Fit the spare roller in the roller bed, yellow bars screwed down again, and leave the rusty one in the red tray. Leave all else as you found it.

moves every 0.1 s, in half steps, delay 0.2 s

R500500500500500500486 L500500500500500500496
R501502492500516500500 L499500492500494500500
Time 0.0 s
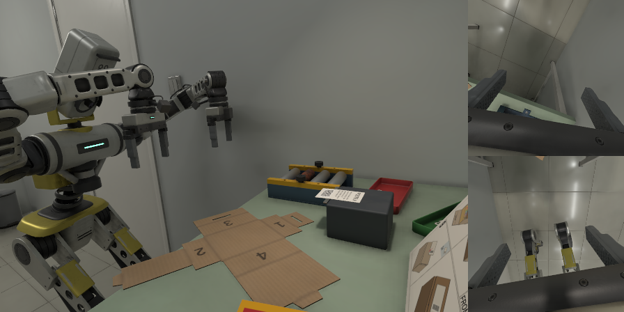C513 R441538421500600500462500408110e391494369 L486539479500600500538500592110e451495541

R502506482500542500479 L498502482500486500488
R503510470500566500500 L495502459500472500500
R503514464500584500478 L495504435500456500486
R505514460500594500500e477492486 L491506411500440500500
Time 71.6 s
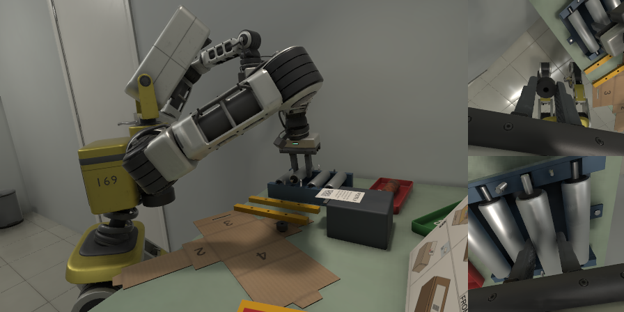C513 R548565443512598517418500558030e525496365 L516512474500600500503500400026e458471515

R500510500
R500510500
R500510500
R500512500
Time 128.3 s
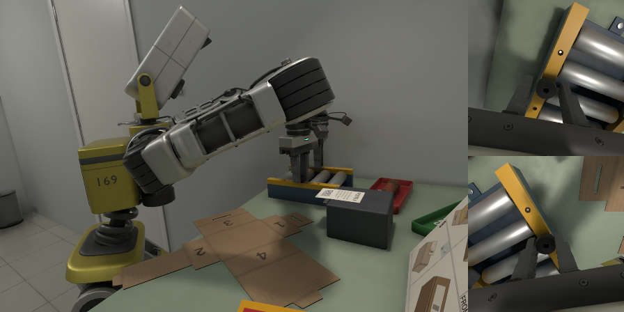C513 R541561423500600500421500439025e525501353 L564561455500600500456500410038e499504487

hold
hold
R500500500500514500500
R500500500500530500500
R500500500500538500500
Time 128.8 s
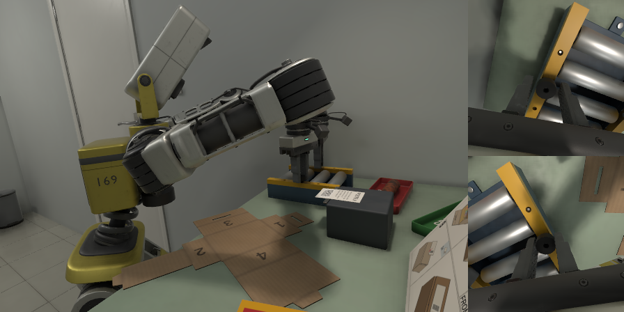C513 R541561423500600500423500436025e525501353 L564561455500600500456500410038e499504487

R500500500500492500500
hold
hold
hold
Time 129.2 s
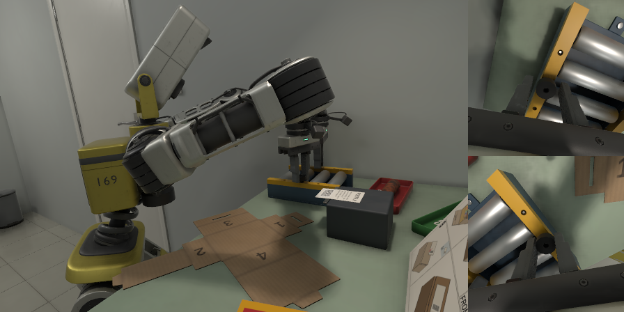C513 R541561423500600500419500441025e525502353 L564561455500600500456500410038e499504487

hold
R500500500500498500514
hold
hold
hold
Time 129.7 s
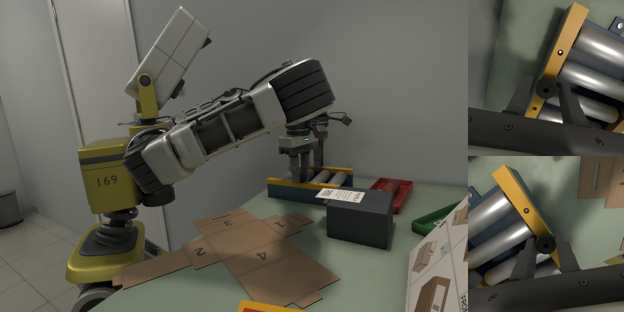C513 R541561423500600500420500441039e525502353 L564561455500600500456500410038e499504487

R500498500 L500498500
R500488500 L500488500
R498474500500500500503 L500474500500500500503
R496454500 L496454500
R488438497500500500515 L486438497500500500517
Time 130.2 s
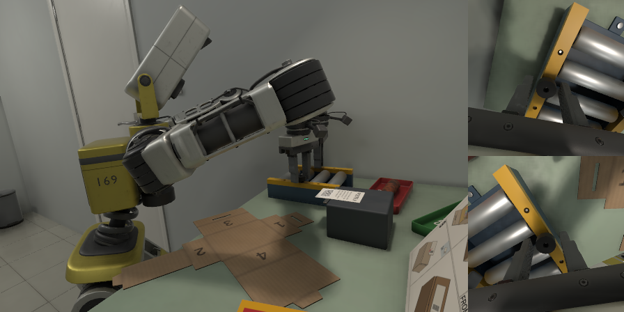C513 R541560423500600500420500440039e525501353 L564560456500600500456500410038e499503486

R464434495 L464434495
R445438491500500500517e477464486 L444438493500500500517
R437448491e477466486 L436448493
R439460491500500500506e481474486 L439460491500500500506
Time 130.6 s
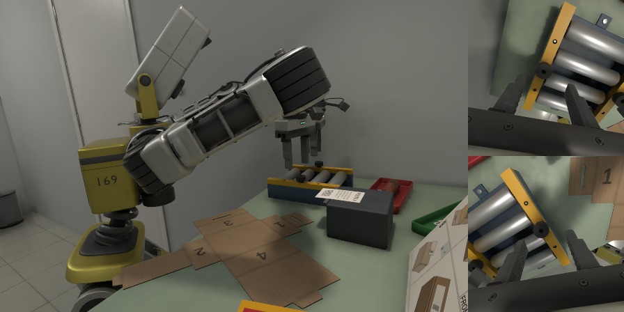C513 R535547422500600500420500440071e522494351 L559547455500600500456500410072e494494490

R454476492e487484491 L454474492
R472486496 L472484496
hold
R498498500
